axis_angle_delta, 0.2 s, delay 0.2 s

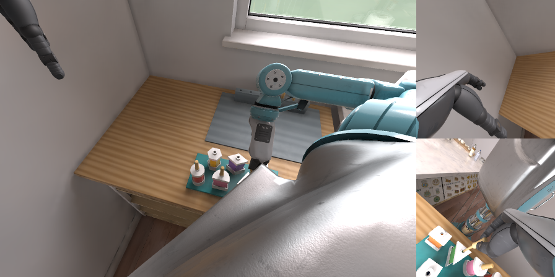R 179 -296 217, 0 1 -100, -58 82 1, 1, tips 16 35 124, 16 56 125, 6 45 63. L 472 -27 499, 0 0 -100, -100 0 0, 96, tips 15 12 123, 21 -106 124, 4 -106 125. Base. Head -40 54. Camera 81 -47 660, 45 -38 -81, -64 -77 0

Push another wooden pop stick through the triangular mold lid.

right position: 0.1 0.1 -0.7; rotation: 0.96 0.26 -0.06 1.9; gripper: 0.0; thumb: 0.1 0.9 -0.3; index: 0.1 -0.9 -0.3; middle: 0.0 0.0 0.0
left position: 0.0 0.0 0.0
base: 0.0 0.0 0.0
head: 0.1 -0.1
